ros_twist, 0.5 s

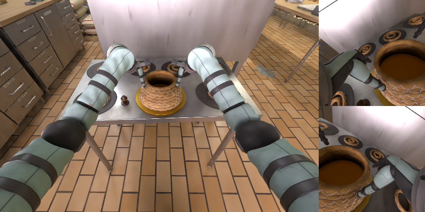R 751 -84 129, 5 32 -95, 99 -12 1, 55, tips 12 -7 104, 13 85 105, 5 37 59. L 751 73 128, 5 -32 -95, -99 -12 -1, 52, tips 11 5 105, 10 -81 106, 5 -37 57. Base. Head 0 33. Camera 206 0 516, 69 0 -72, 0 -100 0

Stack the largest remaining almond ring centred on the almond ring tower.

right_twist: {linear: {x: -0.001, y: -0.003, z: 0.052}, angular: {x: 0.00, y: 0.00, z: 0.00}}
right_gripper: {position: 0.061}
right_thumb: {thumb_x: 0.000, thumb_y: 0.000, thumb_z: 0.000}
right_index: {index_x: 0.000, index_y: 0.000, index_z: 0.000}
right_middle: {middle_x: 0.000, middle_y: -0.001, middle_z: 0.005}
left_twist: {linear: {x: 0.000, y: 0.002, z: 0.054}, angular: {x: 0.00, y: 0.00, z: 0.00}}
left_gripper: {position: 0.060}
left_thumb: {thumb_x: 0.002, thumb_y: 0.004, thumb_z: -0.001}
left_index: {index_x: 0.003, index_y: -0.006, index_z: -0.001}
left_middle: {middle_x: 0.000, middle_y: 0.000, middle_z: 0.008}
cmd_vel: {linear: {x: 0.000, y: 0.000}, angular: {z: 0.000}}
head: {pan: 0.00, tilt: 0.00}
